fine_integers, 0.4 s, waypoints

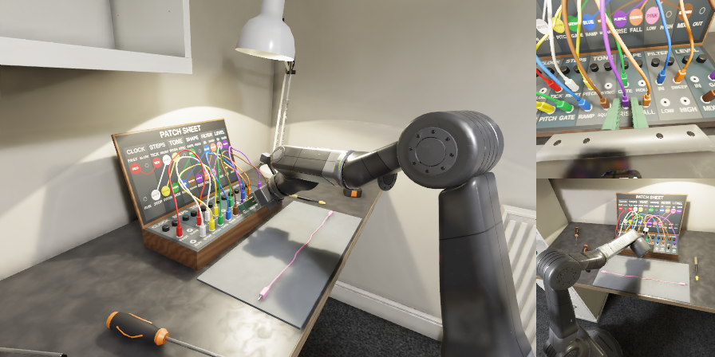R 748 48 818, 69 37 -62, 47 -88 0, 17. Camera 66 427 1183, 78 -52 -33, -54 -84 5
74770,4842,81762,-25726,-6480,-12405,1670

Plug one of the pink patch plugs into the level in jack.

71411,2330,84475,-25751,-6489,-12361,1689
